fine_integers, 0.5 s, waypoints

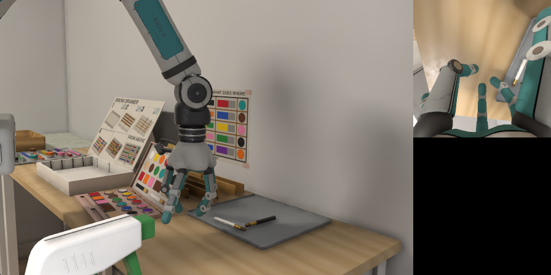R 504 -83 71, -1 1 -100, 87 -49 -1, 33, tips 0 -25 146, 113 -36 129, 14 20 146, -14 20 146, -113 -37 129. Base. Camera 178 -809 347, 44 88 -15, 90 -44 2
50388,-8289,7125,-27054,-15785,22,3337,0,-2451,14628,11263,-3649,12915,1440,2025,14637,-1436,2009,14638,-11291,-3669,12898,0,0,0

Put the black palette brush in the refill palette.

59408,-4500,7925,-25987,-17618,49,3338,0,-2385,14625,11230,-3614,12933,1492,2091,14635,-1501,2072,14637,-11300,-3664,12890,-2,-1,-4
